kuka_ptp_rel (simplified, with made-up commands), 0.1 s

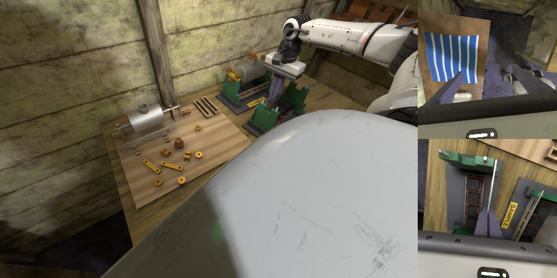R joints 68 92 -76 77 -87 82 -100, 339 -649 90, 0 0 -100, 100 -9 0, 2. L joints -34 128 37 86 121 -89 19, 466 397 295, 0 0 -100, 0 -100 0, 128. Torso joints 383. Base. Head -46 50. Camera 124 -56 528, 45 -46 -77, -72 -70 0

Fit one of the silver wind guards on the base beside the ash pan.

R: PTP_REL {A1 -0.25, A2 -0.08, A3 -0.22, A4 -0.09, A5 0.11, A6 -0.46, A7 -0.04}
R: GRIP(0.0)
